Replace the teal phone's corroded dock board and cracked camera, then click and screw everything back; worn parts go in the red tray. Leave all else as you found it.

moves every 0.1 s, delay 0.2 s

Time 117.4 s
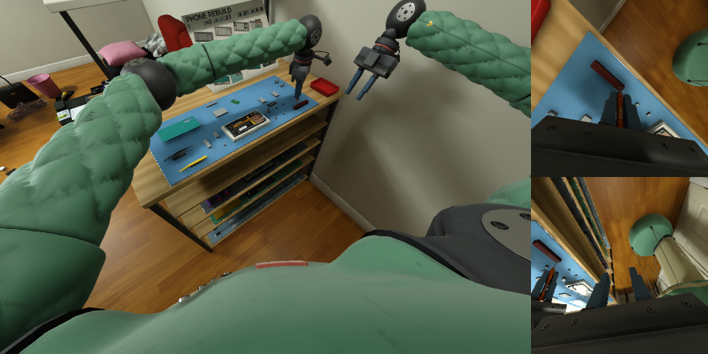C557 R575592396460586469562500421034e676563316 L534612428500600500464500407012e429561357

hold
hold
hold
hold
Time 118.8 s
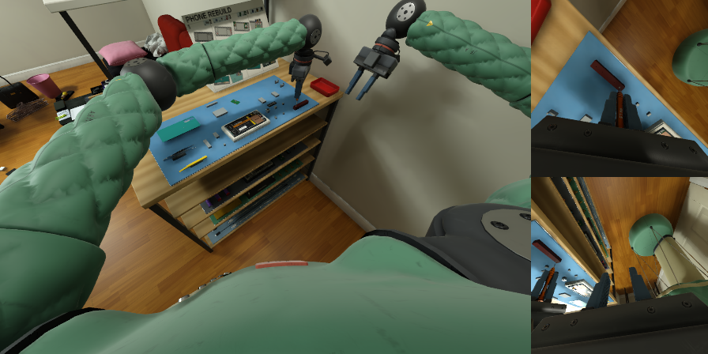C557 R575592396460586469562500421034e676563316 L534612428500600500464500407012e429561357

L500497499501501500500
hold
L499497498
hold
hold
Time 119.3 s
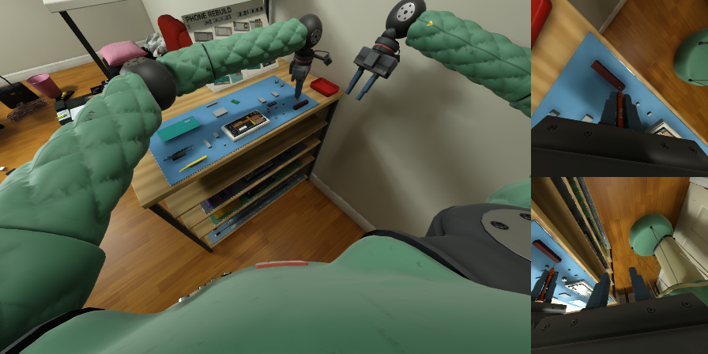C557 R575592396460586469562500421034e676563316 L534612428500600500463500407012e429561357

hold
L500499499
L500500498
L499500498
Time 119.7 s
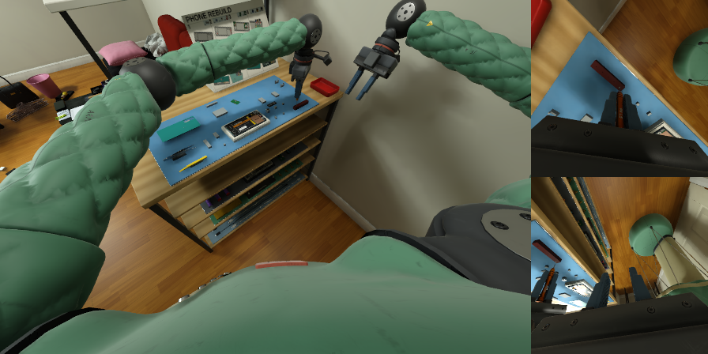C557 R575592396460586469562500421034e676563316 L534612428500600500463500407012e428561357

L499500499
hold
hold
L499498498
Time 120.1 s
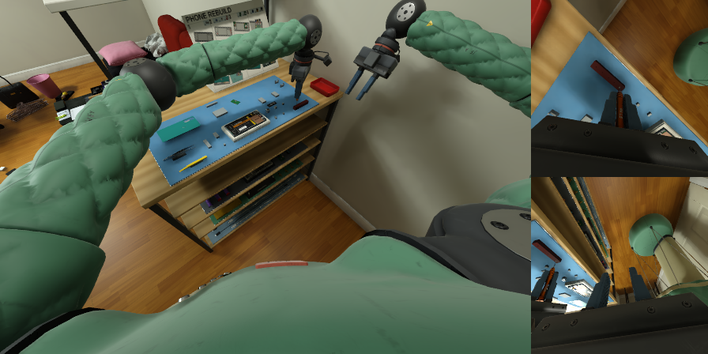C557 R575592396460586469562500421034e676563316 L534612428500600501463500407012e428561357

L499497498
hold
L500497499
hold
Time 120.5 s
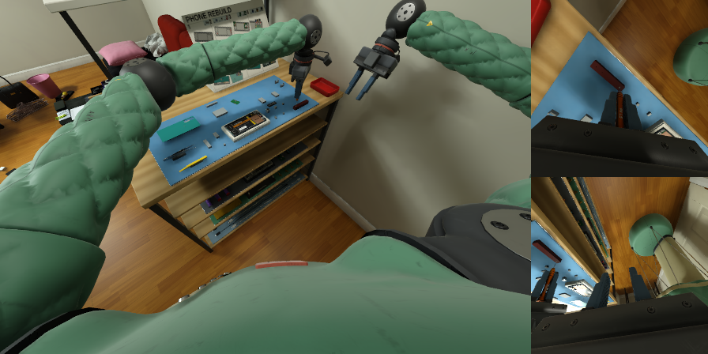C557 R575592396460586469562500421034e676563316 L534612428500600500463500407012e428561357

hold
hold
hold
L498498499
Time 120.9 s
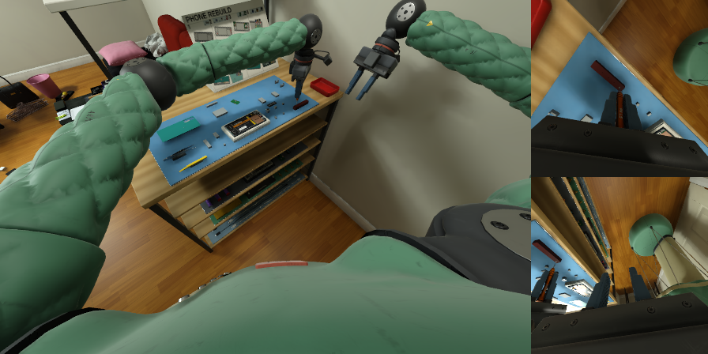C557 R575592396460586469562500421034e676563316 L534612428500600500463500407012e429561357

hold
hold
hold
L500499498
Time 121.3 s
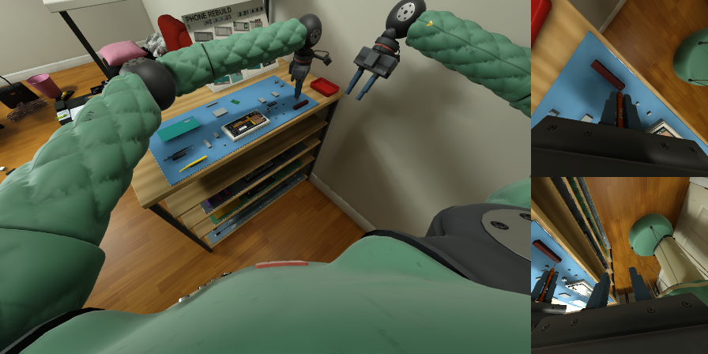C557 R575592396460586469562500421034e676563316 L534612428500600500463500407012e428561357

L500500498
L499500499
L499500499
hold
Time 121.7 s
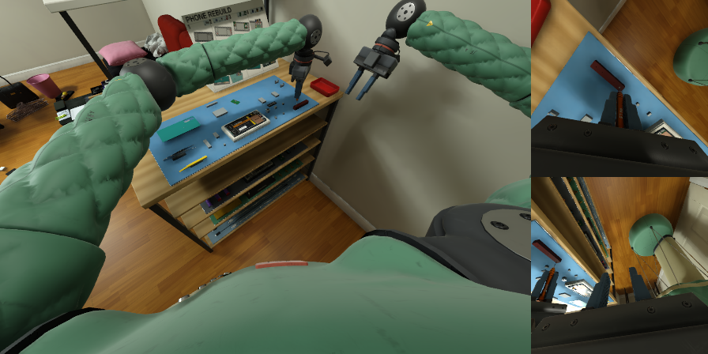C557 R575592396460586469562500421034e676563316 L534612428500600500463500407012e428561357

hold
L500498498500500499500
L500497498
L499497499
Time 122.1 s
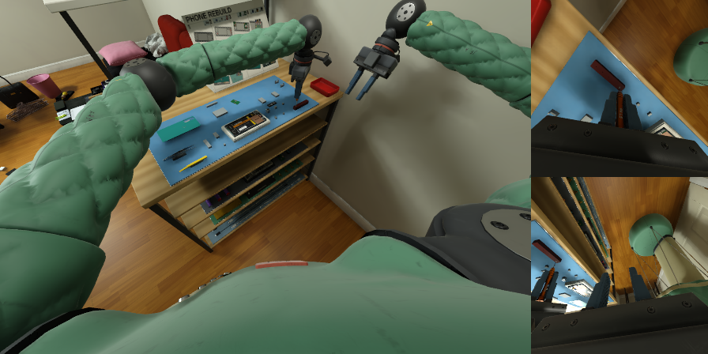C557 R575592396460586469562500421034e676563316 L534612428500600501463501407012e428561357

hold
hold
hold
hold
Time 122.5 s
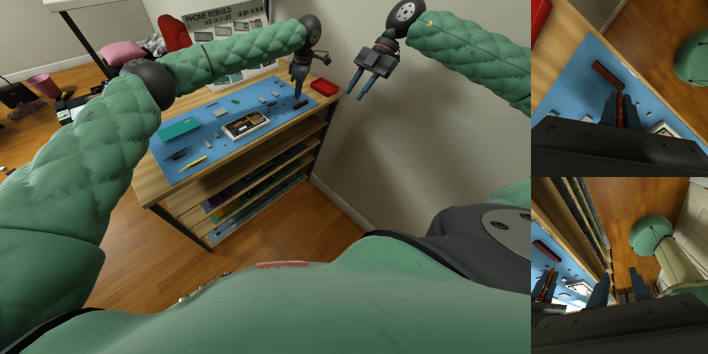C557 R575592396460586469562500421034e676563316 L534612428500600501463501407012e428561357

hold
L499499498
L499500498
hold
hold
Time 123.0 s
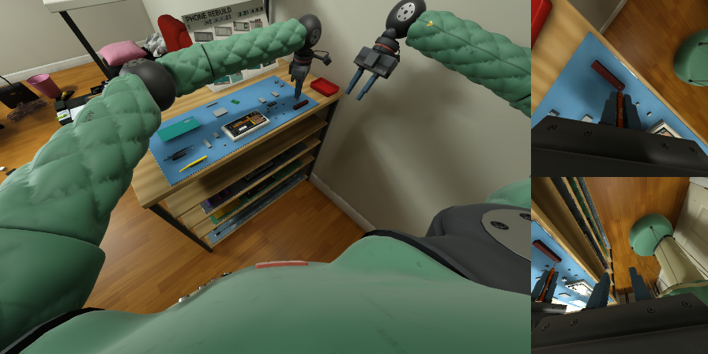C557 R575592396460586469562500421034e676563316 L534612428500600501463501407012e428561357

hold
L500497499
L500496499
hold
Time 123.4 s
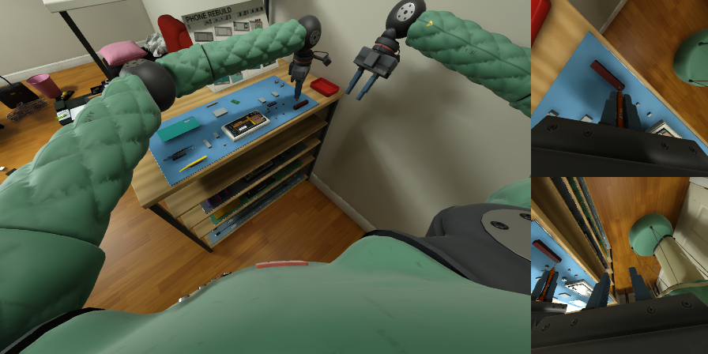C557 R575592396460586469562500421034e676563316 L534612428500600501463501407012e428562357

hold
hold
L499499499
L499500499
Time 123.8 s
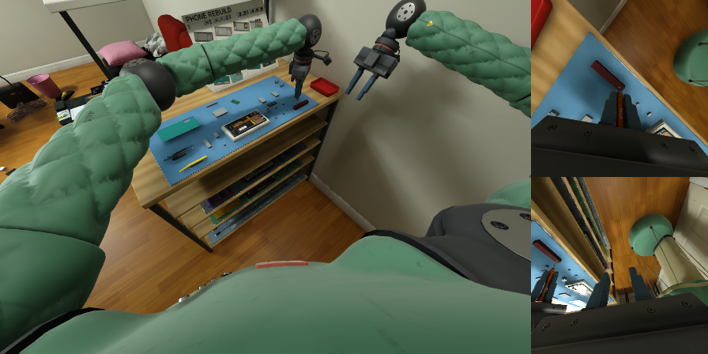C557 R575592396460586469562500421034e676563316 L534612428500600501463501407012e428561357

L499500498
hold
hold
hold
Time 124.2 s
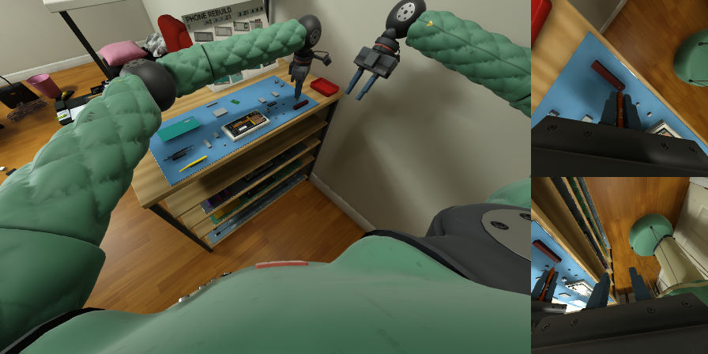C557 R575592396460586469562500421034e676563316 L534612428500600501463501407012e428562357

hold
L500498499
L500497499
hold
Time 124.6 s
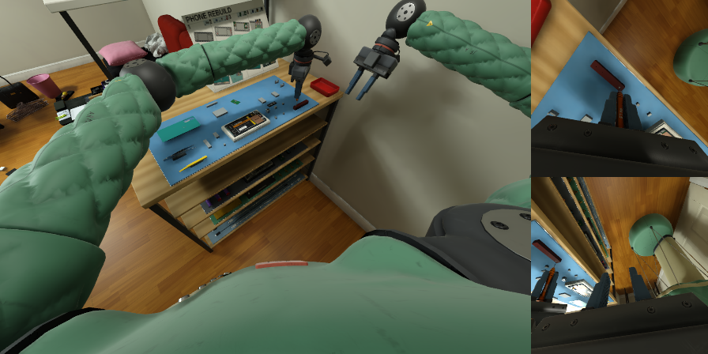C557 R575592396460586469562500421034e676563316 L534612428500600501463501407012e428562357

hold
hold
hold
hold
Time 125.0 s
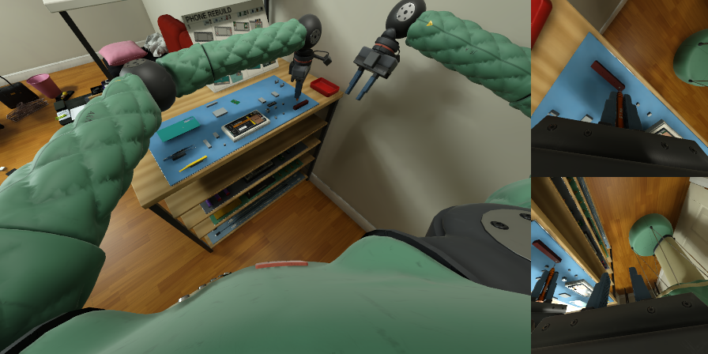C557 R575592396460586469562500421034e676563316 L534612428500600501463501407012e428562357

L499498499
hold
hold
hold
hold
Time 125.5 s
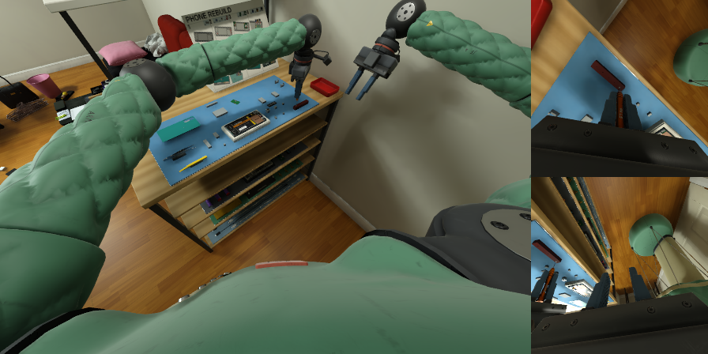C557 R575592396460586469562500421034e676563316 L534612428500600501463501407012e428562357

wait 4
L499500498
hold
L499500499
hold
hold
hold
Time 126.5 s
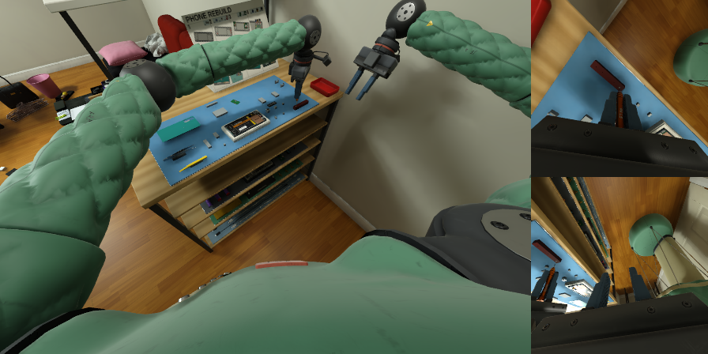C557 R575592396460586469562500421034e676563316 L534612428500600501463501407012e428562357

hold
L500499498
hold
L499499499
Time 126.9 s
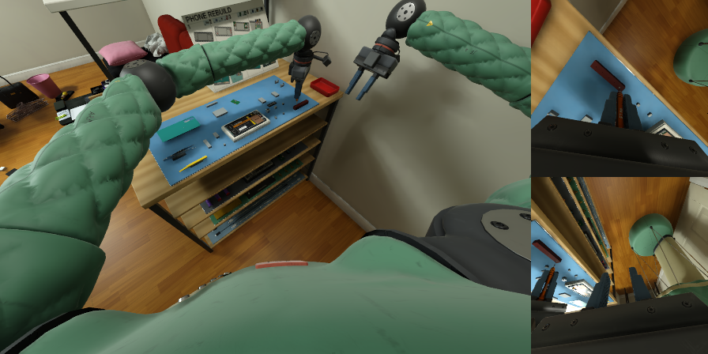C557 R575592396460586469562500421034e676563316 L534612428500600501463501407012e428562357

L499499499
hold
hold
L500499500
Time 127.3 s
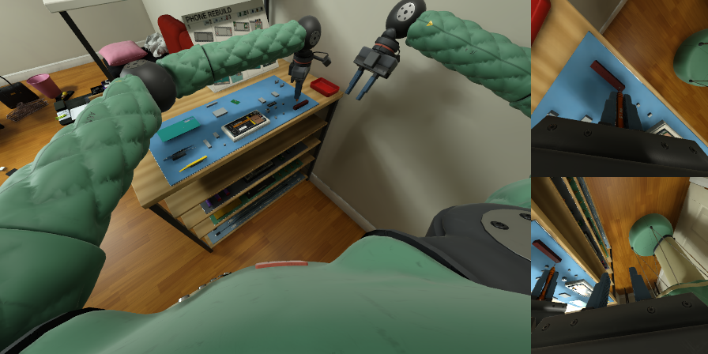C557 R575592396460586469562500421034e676563316 L534613428500600501463501407012e428562357

L500499501
L500499501
L500499501
L500498501
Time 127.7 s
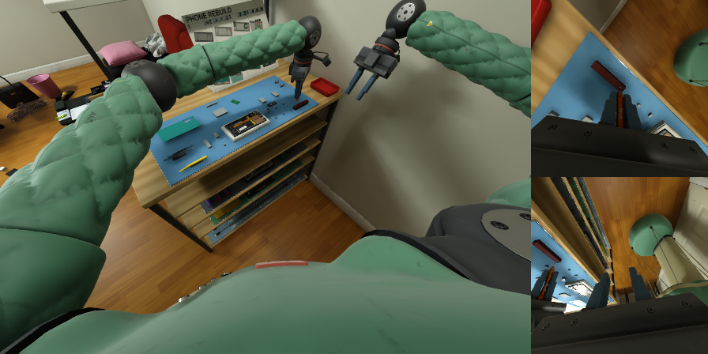C557 R575592396460586469562500421034e676563316 L534613429500600500463501407012e429562357

L500498501
L500498500
hold
hold
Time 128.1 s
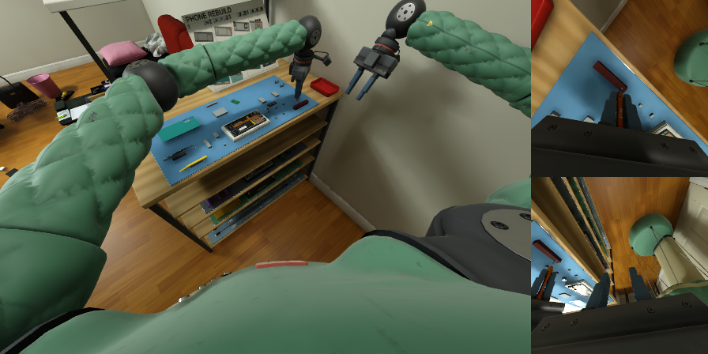C557 R575592396460586469562500421034e676563316 L534613430500600500463501407012e429562357

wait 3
L499492499e509496501
L499486498
L496482496500503500500
L491483494500507500500
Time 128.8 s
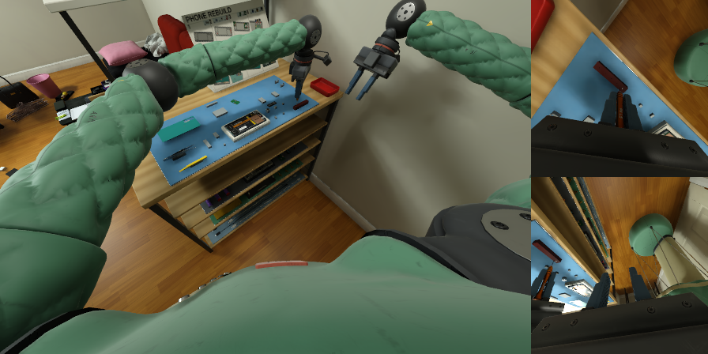C557 R575592396460586469562500421034e676563316 L535612430500600501463501407012e429561357

L480489488500515500500
L470496481500524500500
L461498476499531500500e463505494
L455498472499536500500e455502491
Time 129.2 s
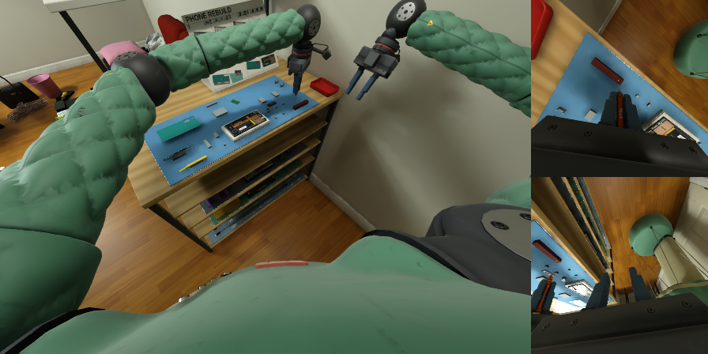C557 R575592396460586469562500421034e676563316 L530606427500600501452501412012e424558357

L453498470499538500500e454502489
L453499470499539500500e455504487
L452499470500540500500e455503485
L453499471500538500500e456503483
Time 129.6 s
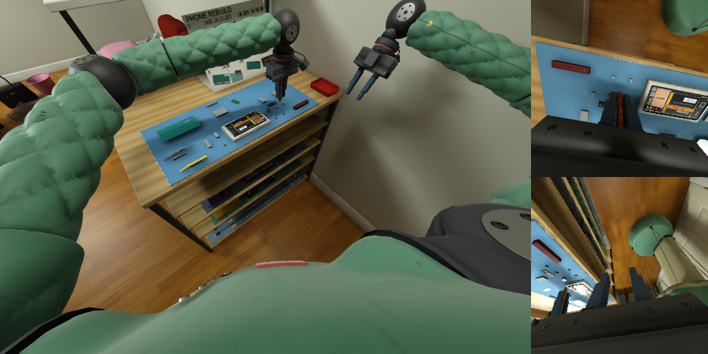C557 R575592396460586469562500421034e677563316 L513606416500600500416501446012e403558353

L452499471499538500500
L453499470499539500500
L453499470500538500500
L456499472500535501500e462501477
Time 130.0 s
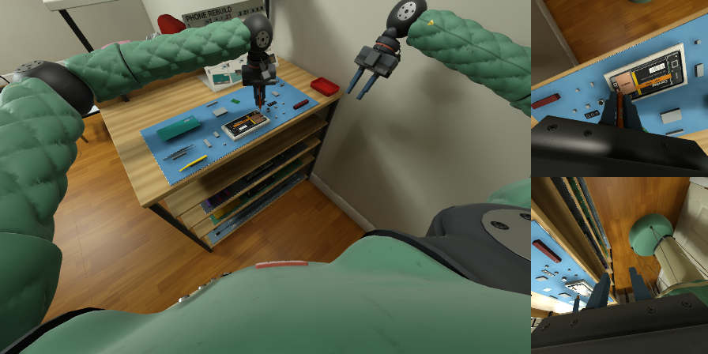C557 R576591396460586469562500421034e677563316 L493605404501600500400501502012e381558344

L464499478499529501500e472499482
L472499483499523500500e480500486
L483503489500515500500
L490505493500508500500
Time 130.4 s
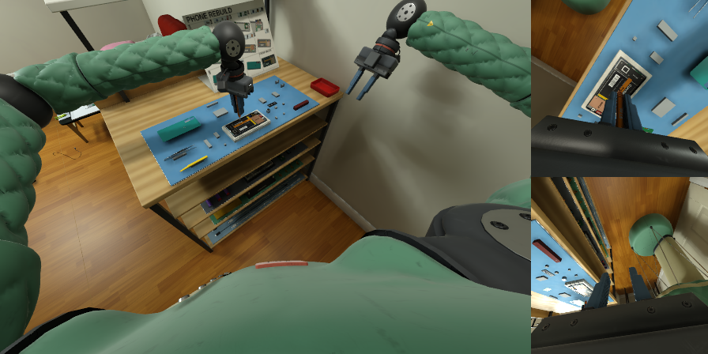C557 R576592396460586469562500421034e677563316 L475606393500600500414500551012e363558334

L495507496500503500500
L498505498
hold
hold
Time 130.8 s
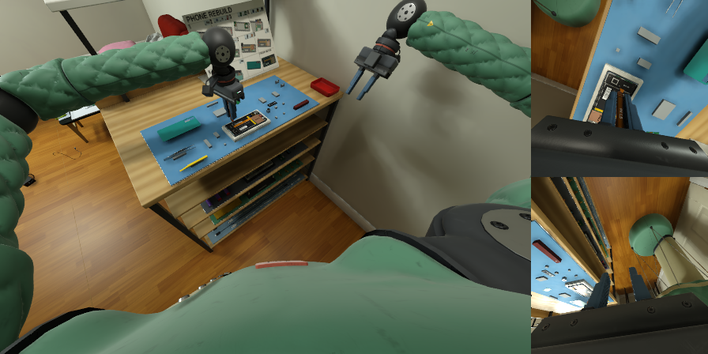C557 R576592396460586469562500421034e677563316 L470609390500600500423500564012e358559330

hold
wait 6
L500500499500501500500
L500502499500504500500
L500501499500511500500
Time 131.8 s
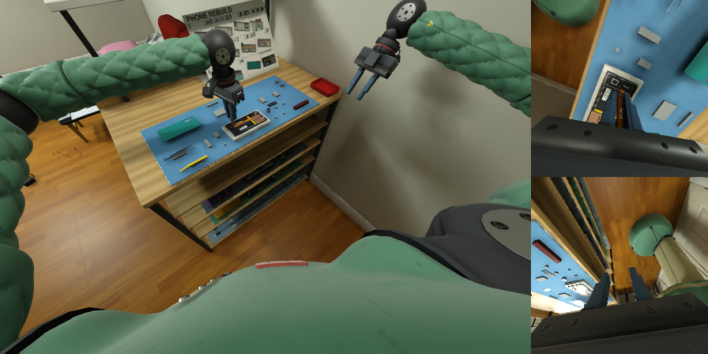C557 R576592396460586469562500421034e677563316 L470609390500600500423500564012e358560330

L500499499500518500500
L500498499500519500500
L499499499500516500500
L499499499500509500500
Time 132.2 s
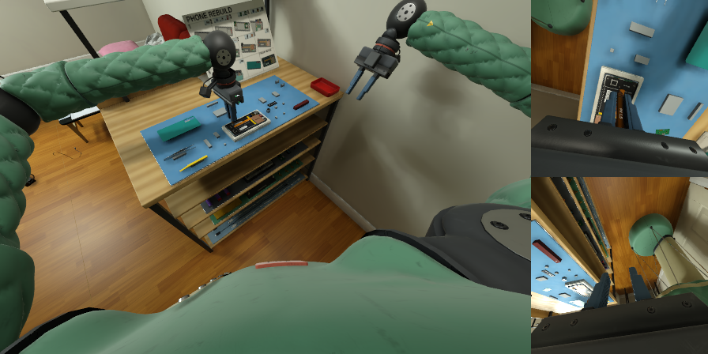C557 R576592396460586469562500421034e677563316 L470610390500600500437500577012e358560330

hold
hold
L500500498
L500501498500495500500
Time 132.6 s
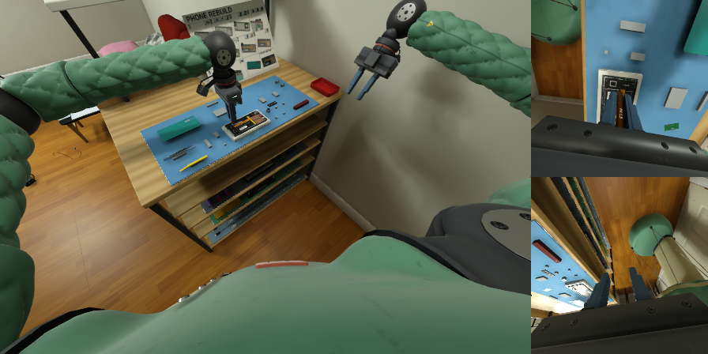C557 R576592396460586469562500421034e677563316 L470610390500600500446500584012e359560330

L500501499500476500500e503504502
L499500499500456500500
L499500499501447500500
L499500499501444500500e503505502
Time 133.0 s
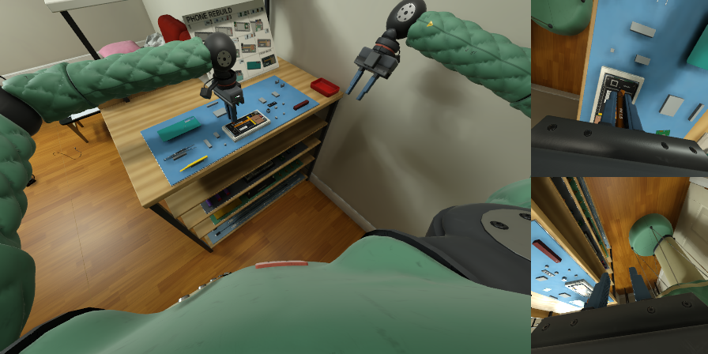C557 R576592396460586469562500421034e677563316 L470611390500600500427500569012e359561330

L499500499500444500500
L499500499500444500500
L499500499500445500500e505506503
L499500498500445500500
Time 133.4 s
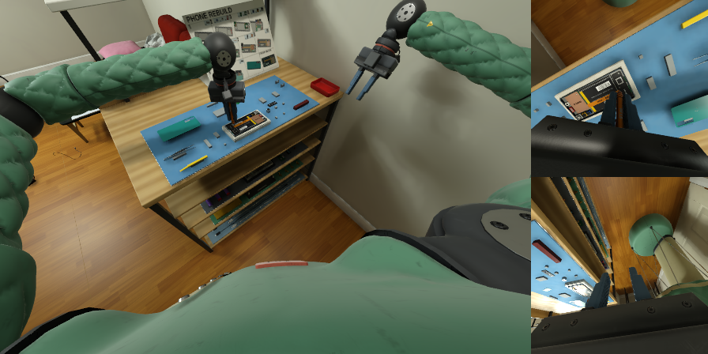C557 R576592396460586469562500421034e677563316 L470611390500600500400500492012e358562330

L499500498500444500500
L499500498500444500500e504507502
L499500498500444500500
L499500498500446500500
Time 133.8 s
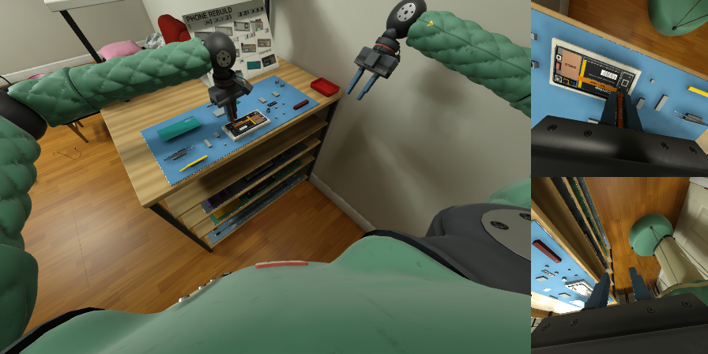C557 R576592396460586469562500421034e677563316 L470611390500600500439500421012e359564330

L500500499499444500500e505507503
L500500499499445500500
L500500498500445500500
L500500498501445500500
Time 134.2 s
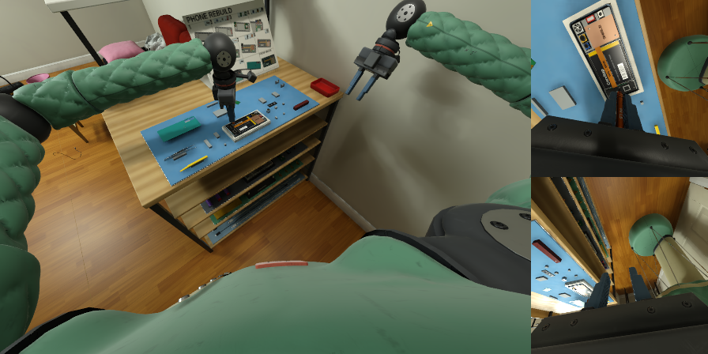C557 R576592396460586469562500421034e677563316 L470611390500600499517500401012e359566330

L500500498500446500500e504508502
L500500499500444499500
L500500499500445499500
L500500499500446500500e504507502
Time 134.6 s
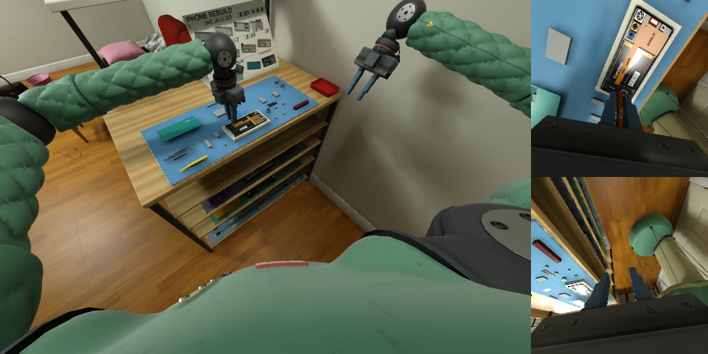C557 R576592396460586469562500421034e677563316 L470611390499600500584501446012e360568330

L500500499500445500500
L500500499500445500500
L500500499500445499500
L500500499501444499500e503510500
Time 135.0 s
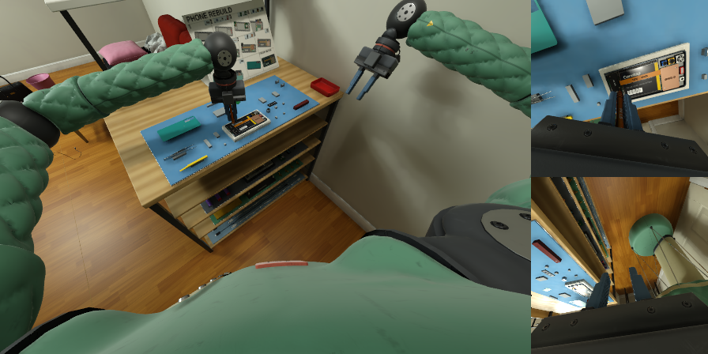C557 R576592396460586469562500421034e677563316 L470611390499600499597501525012e360570330

L499500499501445500500
L499500499500444500500
L499500499500445500500e504510501
L500500499500448500500
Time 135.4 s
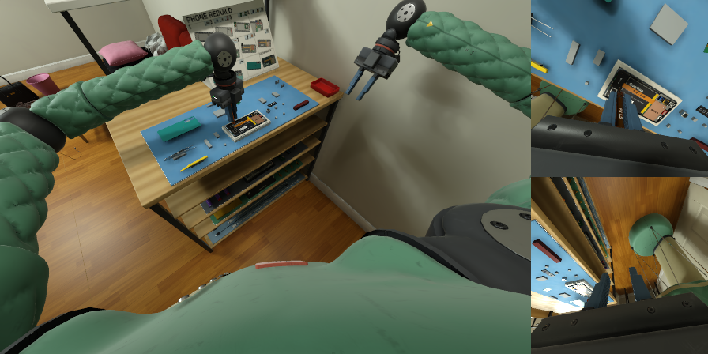C557 R576592396460586469562500421034e677563316 L470611390500600500547500588012e361574330

L500500499500460500500
L499500499500477499500
L499500499501489499500
hold
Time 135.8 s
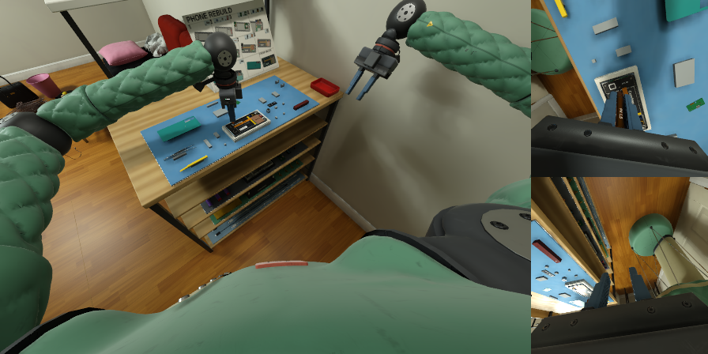C557 R576592396460586469562500421034e677563316 L470611390500600499482500598012e362577330

hold
hold
L499498499500504500500
L499496499500511500500
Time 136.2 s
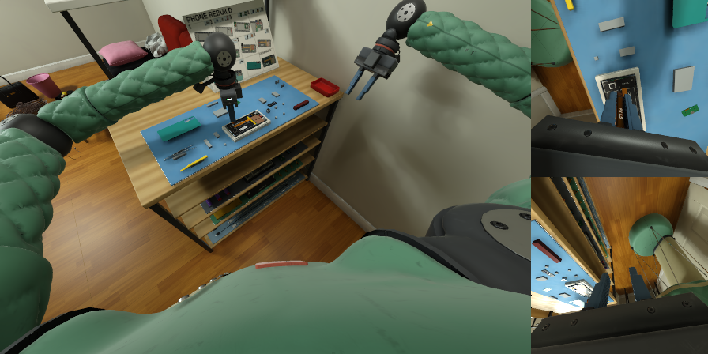C557 R576592396460586469562500421034e677563316 L470611390500600500476500597012e361578329

L499496498500529500500e502494503
L500497498500546500500e501491503
L500498498500554500500
L499498499500555500500
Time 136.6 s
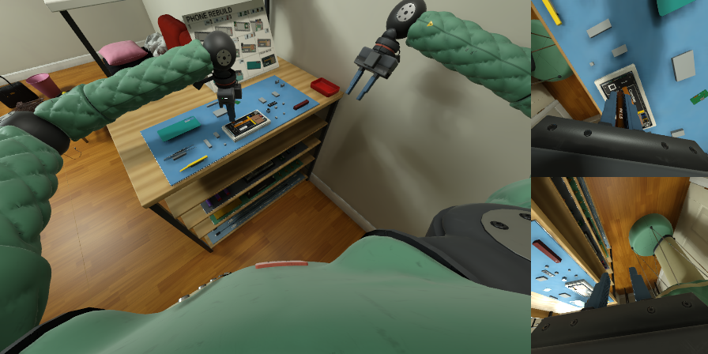C557 R576592396460586469562500421034e677563316 L470610390500600500507500600012e361577329

L498499499500555500500
L499499499500554500500e500492502
L499498499500555500500
L499497499500554500500
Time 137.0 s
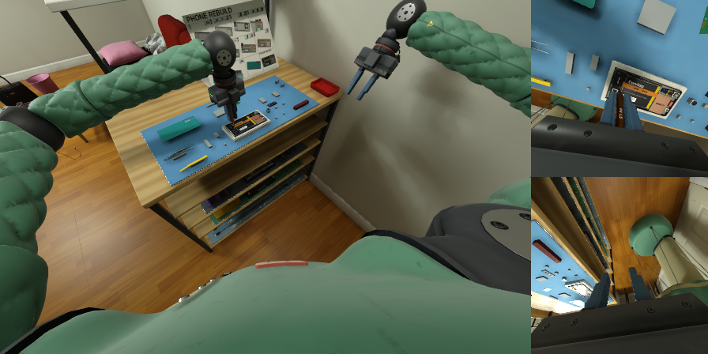C557 R576592396460586469562500421034e677563316 L470610390500600500578500562012e360574330

L499499498500555500500
L499499498500556500500
L499498499500556500500e503494503
L500498499500555500500
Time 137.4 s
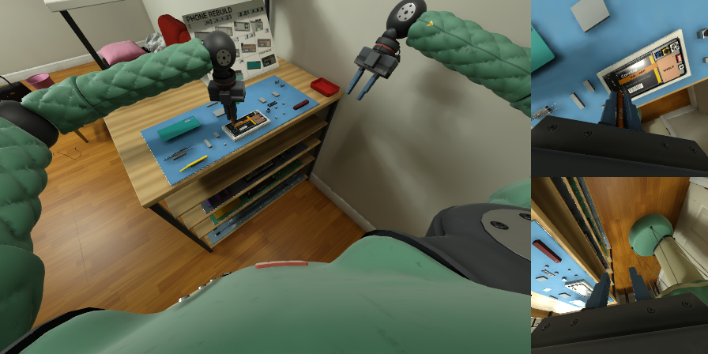C557 R576592396460586469562500421034e677563316 L470610390500600500599500485012e360570330

L500498499500554500500
L499499499500555500500e503495503
L499499500500555500500
L499498499500554500500
